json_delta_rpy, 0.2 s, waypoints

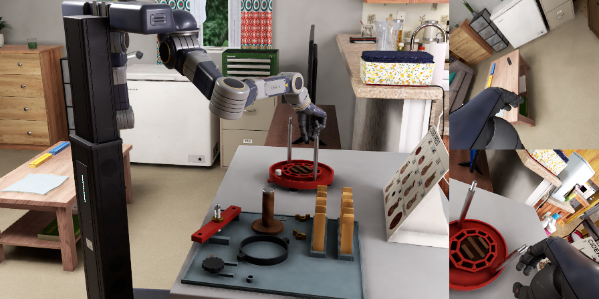R 455 -416 221, 6 0 -100, 100 2 6, 17, tips 15 31 124, 24 63 125, 6 63 125, -10 40 66, -21 40 59. L 238 450 254, 0 -10 -100, -48 -87 9, 96, tips 15 12 123, 21 -106 124, 4 -106 125, -13 -107 122, -28 -104 102. Base. Camera -803 -1464 715, 61 72 -32, 76 -65 -1

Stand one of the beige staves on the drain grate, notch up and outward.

{"right": {"position": {"x": -32.8, "y": -39.9, "z": -5.4}, "rotation": {"roll": 0.1, "pitch": 0.5, "yaw": 6.7}, "thumb": {"thumb_x": -0.1, "thumb_y": -0.1, "thumb_z": 0.0}, "index": {"index_x": 0.0, "index_y": 0.5, "index_z": 0.0}, "middle": {"middle_x": -0.1, "middle_y": -0.2, "middle_z": -0.1}, "ring": {"ring_x": 0.0, "ring_y": 0.1, "ring_z": 0.2}, "little": {"little_x": 0.0, "little_y": -1.0, "little_z": 0.0}}, "left": {"position": {"x": 0.3, "y": -1.4, "z": 0.6}, "rotation": {"roll": 0.0, "pitch": 0.1, "yaw": 0.0}}}
